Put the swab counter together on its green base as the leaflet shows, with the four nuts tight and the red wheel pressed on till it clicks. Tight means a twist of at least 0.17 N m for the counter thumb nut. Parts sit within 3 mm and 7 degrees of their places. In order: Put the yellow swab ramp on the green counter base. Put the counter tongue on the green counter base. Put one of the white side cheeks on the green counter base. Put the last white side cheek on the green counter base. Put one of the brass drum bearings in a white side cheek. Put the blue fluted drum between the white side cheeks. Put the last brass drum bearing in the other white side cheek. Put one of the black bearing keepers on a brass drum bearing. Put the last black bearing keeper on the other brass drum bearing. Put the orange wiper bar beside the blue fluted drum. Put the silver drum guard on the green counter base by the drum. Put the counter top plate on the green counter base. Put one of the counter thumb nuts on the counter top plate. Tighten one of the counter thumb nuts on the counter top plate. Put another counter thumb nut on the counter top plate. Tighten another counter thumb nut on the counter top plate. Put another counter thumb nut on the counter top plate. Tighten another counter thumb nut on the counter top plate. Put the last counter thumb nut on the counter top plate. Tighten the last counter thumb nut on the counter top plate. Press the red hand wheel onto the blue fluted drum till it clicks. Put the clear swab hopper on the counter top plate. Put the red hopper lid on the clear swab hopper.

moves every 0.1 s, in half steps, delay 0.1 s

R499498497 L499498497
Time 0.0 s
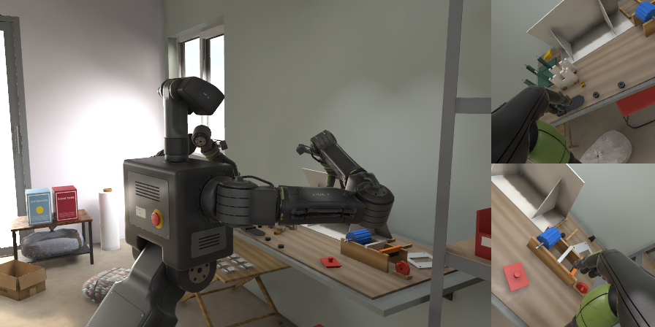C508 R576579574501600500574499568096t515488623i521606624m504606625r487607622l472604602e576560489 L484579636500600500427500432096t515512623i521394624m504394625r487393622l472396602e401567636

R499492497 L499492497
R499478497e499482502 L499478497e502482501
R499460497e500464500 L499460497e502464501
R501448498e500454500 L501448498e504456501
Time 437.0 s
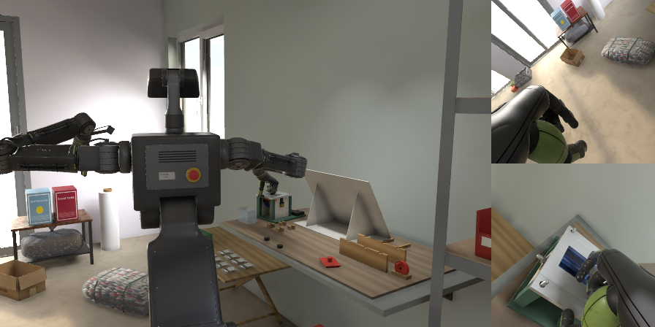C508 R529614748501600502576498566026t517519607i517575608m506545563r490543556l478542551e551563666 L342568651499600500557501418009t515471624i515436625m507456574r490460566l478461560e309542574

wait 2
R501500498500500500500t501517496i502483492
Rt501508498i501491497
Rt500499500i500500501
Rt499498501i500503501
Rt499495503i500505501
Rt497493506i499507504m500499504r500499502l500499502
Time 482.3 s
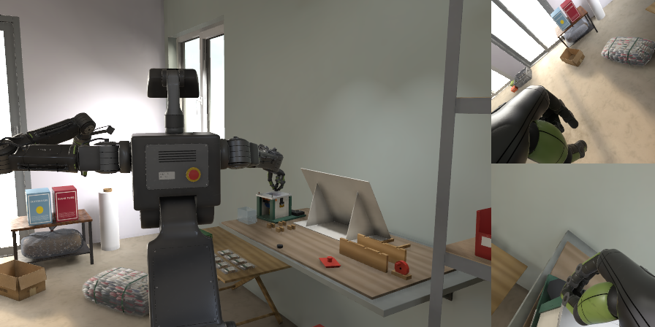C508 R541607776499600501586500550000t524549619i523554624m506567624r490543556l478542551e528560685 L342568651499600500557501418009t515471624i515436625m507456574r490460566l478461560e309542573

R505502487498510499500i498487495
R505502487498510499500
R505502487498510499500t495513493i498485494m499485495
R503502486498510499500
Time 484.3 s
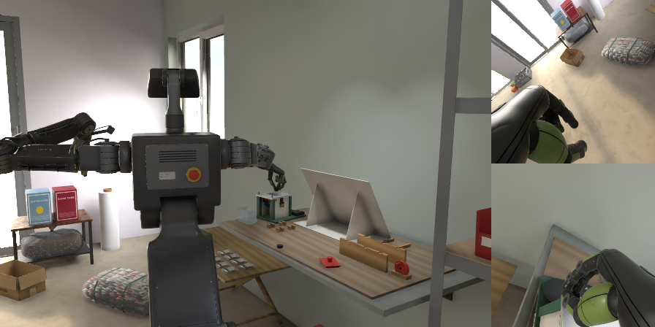C508 R541606776500600502595500532011t521540622i525563625m506568625r490540561l479540556e519557690 L342568651499600500556501417009t515471624i515436625m507456574r490460566l478461560e309542573

Rt495484501i499506500m500503500r500500502l500500502
Rt499496500
Rt500502500m500499500r500500502l500500502
R500486494497502501500r500500502
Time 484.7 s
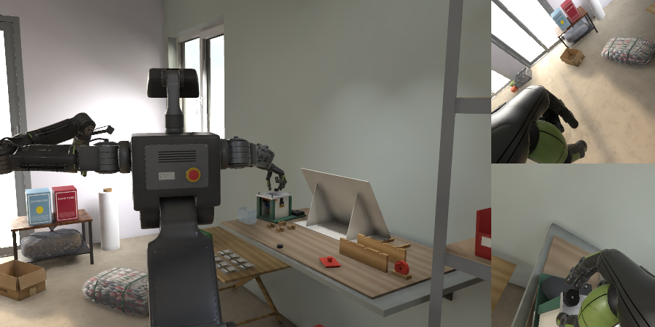C508 R541607776500600501595500531039t514518624i524572625m506573625r490540564l479539558e519557690 L342568651499600500556501417009t515471624i515436625m507456574r490460566l478461560e309542574

R502472490
R502466490
R502468494
R501478498
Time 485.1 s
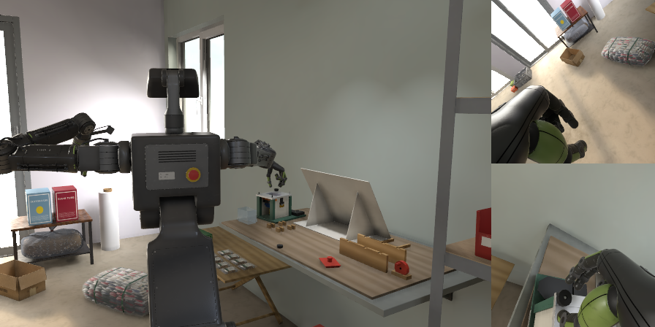C508 R541602774499600500595501531036t515521624i524572625m506572625r490540566l478539559e521556689 L342568651499600500557501418009t515471624i515436625m507456574r490460566l478461560e309542574

hold
R499498497
hold
Rt500499500i500501500m500501500
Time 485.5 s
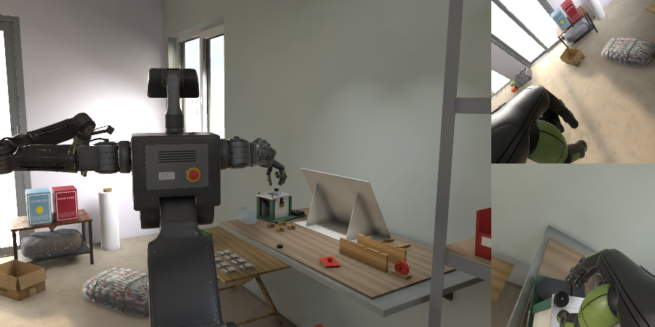C508 R541600775499600500595501531036t515521624i524572625m506572625r490540566l478539559e521555689 L342568651499600500557501418009t515471624i515436625m507456574r490460566l478461560e309542574

R498496487500486500500
R493494472500472500500
R492492457500458500500
R488490445500444500500
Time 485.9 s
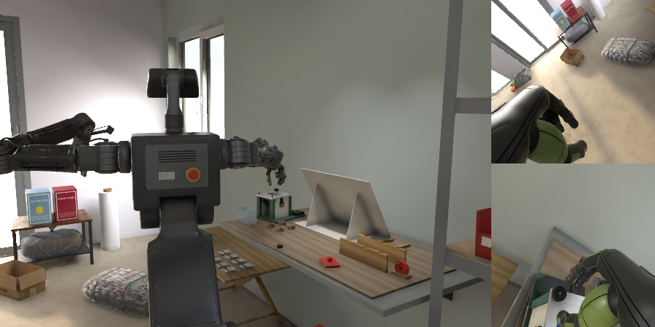C508 R540600771500600500590500543038t515520624i524573625m506573625r490540566l478539559e528557686 L342568651499600500557501417009t515471624i515436625m507456574r490460566l478461560e309542574

R486490438500438500500
R484490437500436500500e589490424
R484490437499434502500
R484492437499434502500
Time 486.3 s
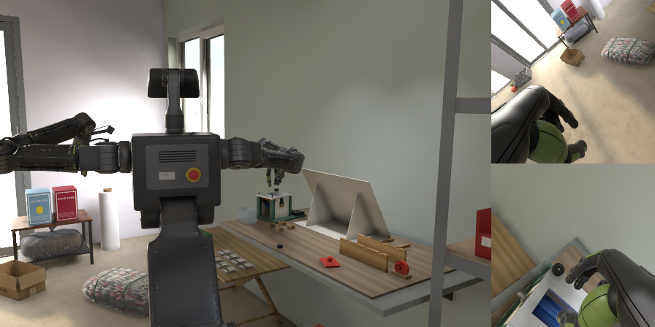C508 R537598758501600500562499578038t515520624i524573625m506573625r490540566l478539559e549559671 L342568651499600500557501418009t515471624i515436625m507456574r490460566l478461560e309542574

R486494438500434500500
R486494438502434501500
R489496430501434503500
R488498421499436502500
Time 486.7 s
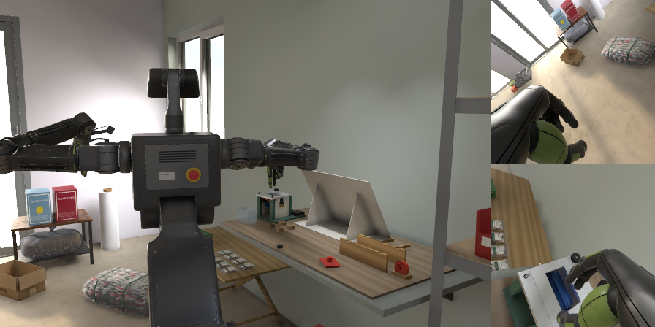C508 R534597745501600500519499598038t515520624i524573625m506573625r490540566l478539559e562553655 L342568651499600500557501418009t515471624i515436625m507456574r490460566l478461560e309542574

R490500416500436500500
R491502414500434500500
R494506415499436502500
R494506415499436502500
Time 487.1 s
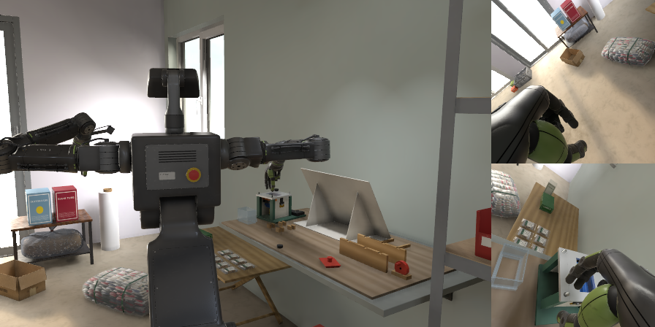C508 R531598728501600500471500596038t515520624i524573625m506573625r490540566l478539559e569543639 L342568651499600500557501418009t515471624i515436625m507456574r490460566l478461560e309542574

R496508416500436500500e509466446
R496510418500436500500e507478451
R498512416499438502500e505486457
R501514415499444502500
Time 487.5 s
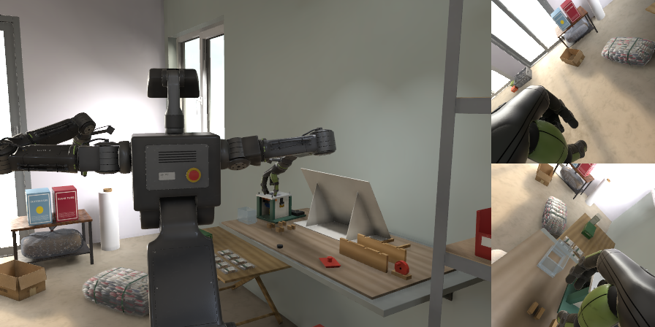C508 R530601709501600500431501573038t515520624i524573625m506573625r490540566l478539559e571535627 L342568651499600500557501418009t515471624i515436625m507456574r490460566l478461560e309542574

R504520406500454500500
R508528390500466500500
R512532379500474500500
R514536373498476499500
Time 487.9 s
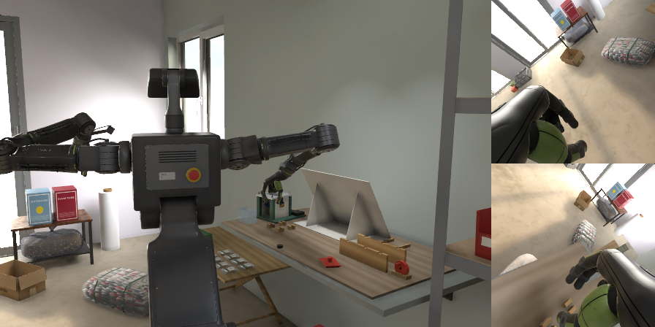C508 R531606688501600500412500548038t515520624i524573625m506573625r490540566l478539559e571531615 L342568651499600500557501418009t515471624i515436625m507456574r490460566l478461560e309542574

R514538373498476499500
R515538376498476499500
R516536380498476499500
R515534388498478499500
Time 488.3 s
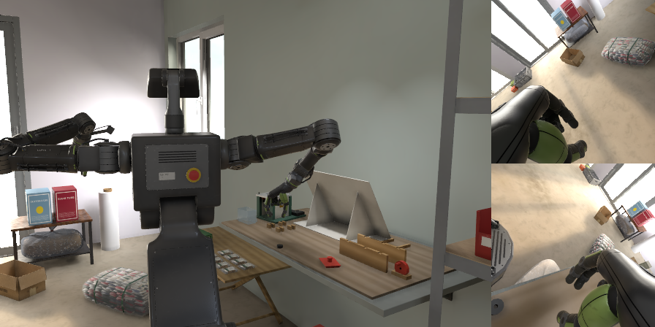C508 R533614661501600501405500532038t515520624i524573625m506573625r490540566l478539559e568526597 L342568651499600501557501418009t515471624i515436625m507456574r490460566l478461560e309542574

R510528412498482499500
R506518441498488499500
R503510469498492499500
R502504490
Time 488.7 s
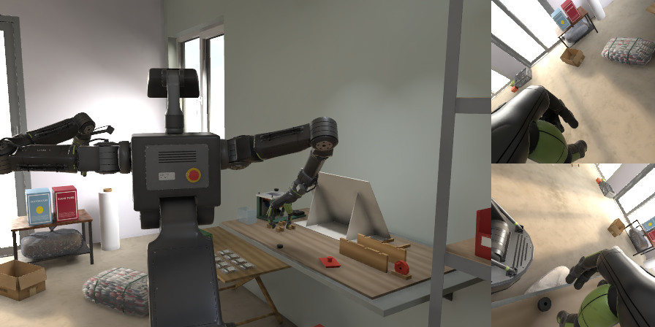C508 R535619644500600501402500521038t515520624i524573625m506573625r490540566l478539559e564525586 L342568650499600501557501418009t515471624i515436625m507456574r490460566l478461560e309542574

hold
hold
hold
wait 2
R500500506
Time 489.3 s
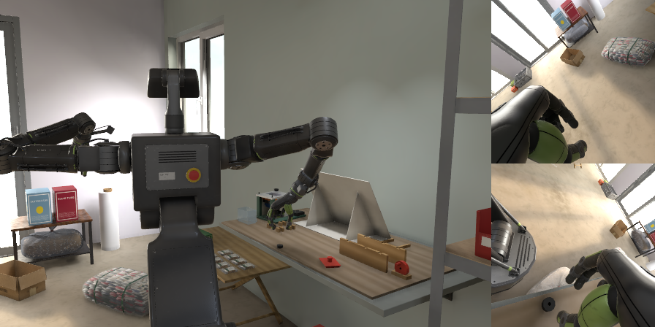C508 R535619643501600500402500520038t515520624i524573625m506573625r490540566l478539559e564525585 L342568650499600501557501418009t515471624i515436625m507456574r490460566l478461560e309542574

hold
R499500504
hold
hold
R498518499
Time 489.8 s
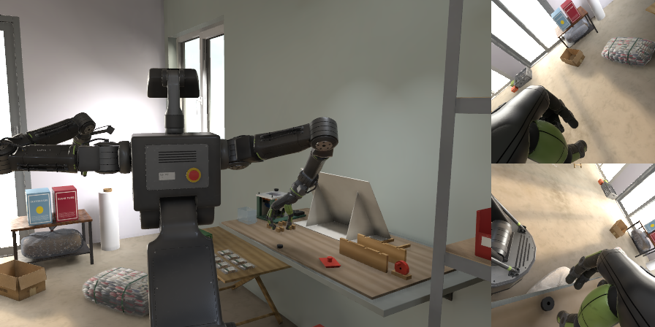C508 R535620644501600500402501520038t515520624i524573625m506573625r490540566l478539559e564525586 L342568651499600501557501418009t515471624i515436625m507456574r490460566l478461560e309542574

R498538499
R498552499
R497556501
R497552501
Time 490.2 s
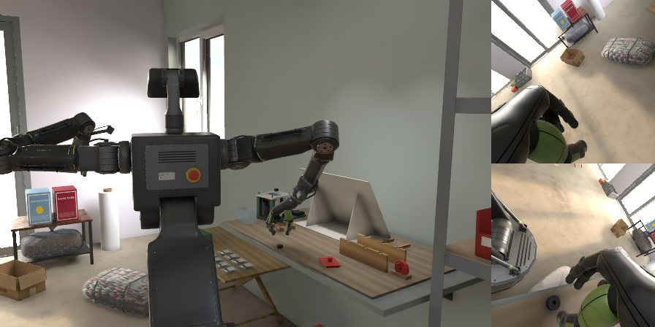C508 R535627643500600500402500520038t515520624i524573625m506573625r490540566l478539559e566528589 L342568650499600501557501418009t515471624i515436625m507456574r490460566l478461560e309542574

R500544500
R500534500
R499522502
R499510502
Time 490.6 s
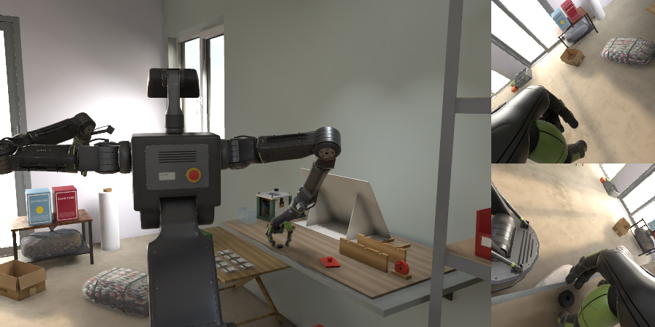C508 R535637643500600500402500520038t515520624i524573625m506573625r490540566l478539559e569533594 L342568651499600501557501418009t515471624i515436625m507456574r490460566l478461560e309542574

hold
hold
Rt500505500i500495500m500495500
hold
Rt500505500i500495500
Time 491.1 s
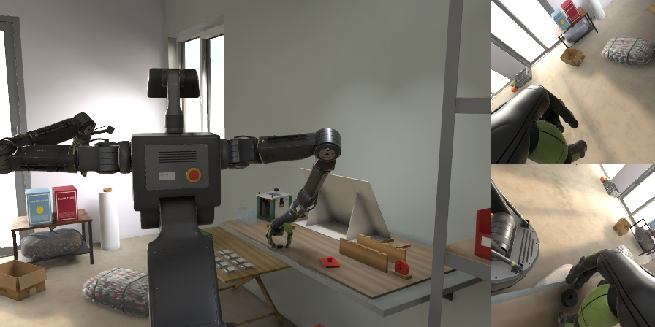C508 R535638643500600500402500520037t515521624i524573625m506572625r490540566l478539559e569534595 L342568650499600501557501418009t515471624i515436625m507456574r490460566l478461560e309542574

Rt500505500i500494500m500495500
Rt500504500i500495500
Rt500504500i500494500m500495500
Rt500504500i500494500m500495500
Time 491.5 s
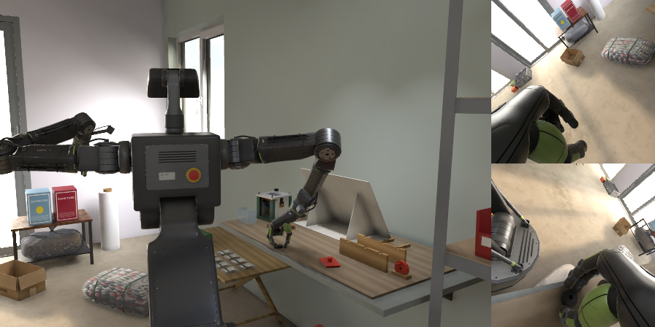C508 R535638643500600500402500520023t515528624i524565626m506566625r490540566l478539559e569534595 L342568651499600501557501418009t515471624i515436625m507456574r490460566l478461560e309542574

Rt500502500i500494500m500498500
Ri499499500
Rt501507498i499498499m500498499r500500499
Rt501513496i499496498m500495498r500500497l501500497
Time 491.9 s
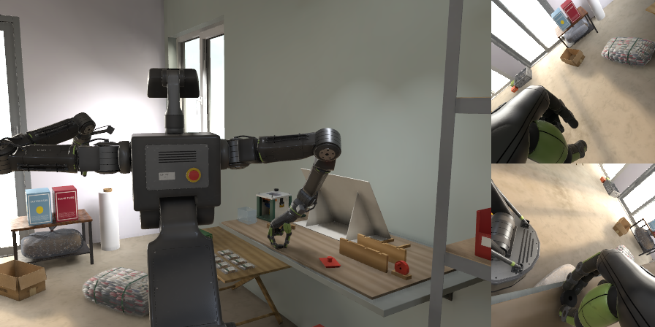C508 R535638643500600500402500520019t515528625i524561626m506564626r490540566l478539559e569534595 L342568651499600501557501418009t515471624i515436625m507456574r490460566l478461560e309542574

Rt502516495i499493497m500493497
R499500502t501514496i499492497r500500497
Rm499492497r500500497l501501498
Rl501501498
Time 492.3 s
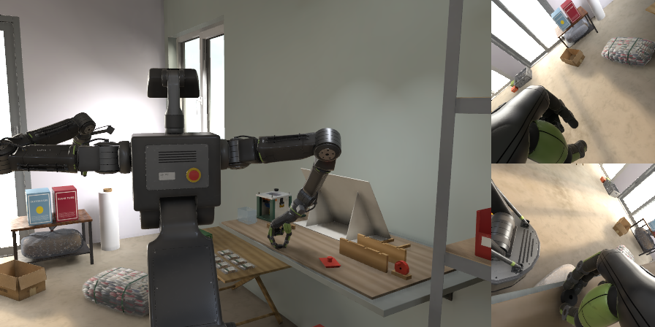C508 R535638643500600500402500520017t515530624i524561625m507563625r490540563l479539557e569534595 L342568651499600501557501418009t515471624i515436625m507456574r490460566l478461560e309542574

Rt501514496r500500497l500500498
Rr500500497l500500498
hold
Rr500501497l500501498
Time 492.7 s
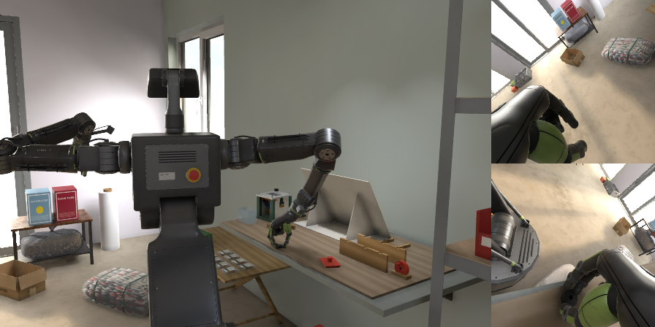C508 R535638643500600500402500520017t515530624i524561625m506563625r490540560l479540554e569534595 L342568651499600501557501418009t515471624i515436625m507456574r490460566l478461560e309542574

hold
hold
R499496502r499501499l500501499
R499480504
R499462508
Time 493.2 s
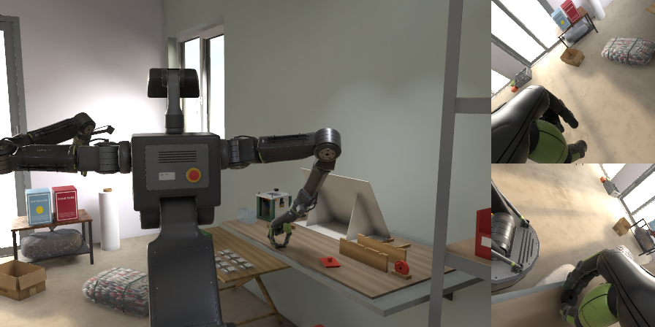C508 R535637643500600500402500520017t515530624i524561625m506563625r490541557l478541552e569534595 L342568651499600501557501418009t515471624i515436625m507456574r490460566l478461560e309542574

R499448532500504500500r500502499
R498442559499506502500
R499436585499506502500
R498432601499508502500
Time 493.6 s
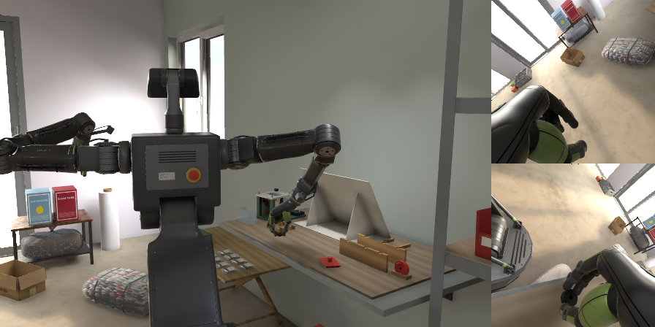C508 R535626652500600500403500523017t515530624i524561625m506563625r490543556l478542551e568531594 L342568650499600501557501418009t515471624i515436625m507456574r490460566l478461560e309542574

R492434610500516500500
R489440613500524500500
R485446614500530500500
R482450615500534500500
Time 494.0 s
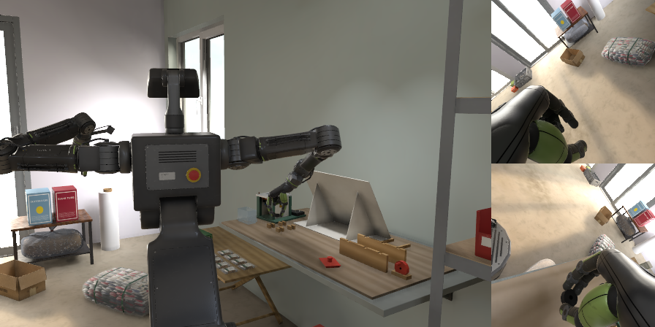C508 R534613675500600499407500536017t515530624i524561625m506563625r490543556l478541551e571531604 L342568651499600501557501418009t515471624i515436625m507456574r490460566l478461560e309542574

R480452616502536501500
R482454615502536501500
R489458613499536502500
R498462612499538502500
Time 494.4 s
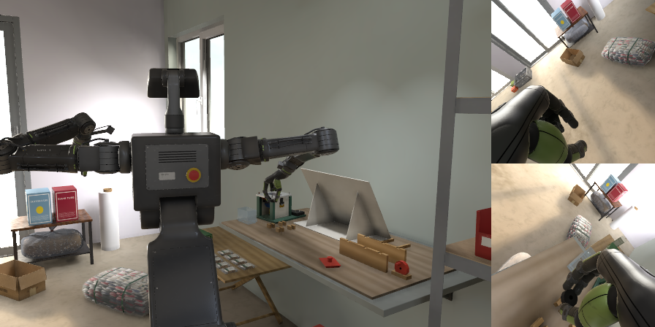C508 R531603700500600499419501558017t515530624i524561625m506563625r490543556l478541551e572534618 L342568651499600501557501418009t515471624i515436625m507456574r490460566l478461560e309542574

R511470600502544501500
R522478587503552499500
R533484580501556498500
R540488578500560500500
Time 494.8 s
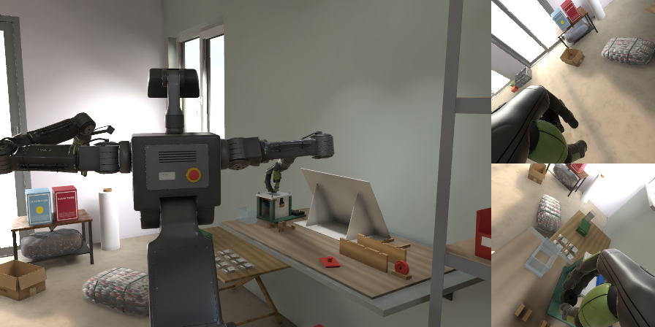C508 R534598721500600499443501582017t515530624i524561625m506563625r490543556l478541551e571539631 L342568651499600500557501418009t515471624i515436625m507456574r490460566l478461560e309542574

R547492576500562500500
R551494576501562498500
R551494576501560498500
R551494576501560498500
